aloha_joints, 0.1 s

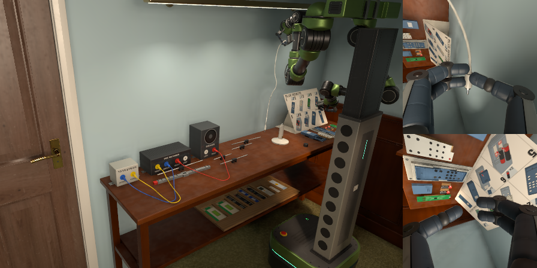R joints -19 -41 134 -39 -111 -1, 266 -312 204, 54 -43 -72, 81 51 30, 20, tips 0 -19 130, 12 18 131, -12 18 130. L joints -40 43 134 -29 -111 -155, 498 -67 641, 41 -33 -85, 91 13 39, 1, tips 0 8 126, 12 -9 130, -12 -12 131. Torso joints 789. Base. Camera -836 1641 820, 73 -58 -37, -61 -79 2
[-0.705, 0.755, 2.330, -0.509, -1.933, -2.714, 0.01, 0.000, 0.008, 0.126, 0.012, -0.009, 0.130, -0.012, -0.012, 0.131, -0.334, -0.710, 2.347, -0.680, -1.944, -0.020, 0.16, 0.000, -0.019, 0.130, 0.012, 0.018, 0.131, -0.012, 0.018, 0.130, 0.789, 0.000, 0.000, 0.000]

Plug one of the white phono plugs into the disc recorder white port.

[-0.705, 0.775, 2.328, -0.509, -1.946, -2.717, 0.00, 0.000, -0.013, 0.108, 0.012, 0.011, 0.116, -0.012, 0.010, 0.116, -0.334, -0.710, 2.348, -0.680, -1.944, -0.020, 0.16, 0.000, -0.019, 0.130, 0.012, 0.018, 0.131, -0.012, 0.018, 0.130, 0.789, 0.000, 0.000, 0.000]
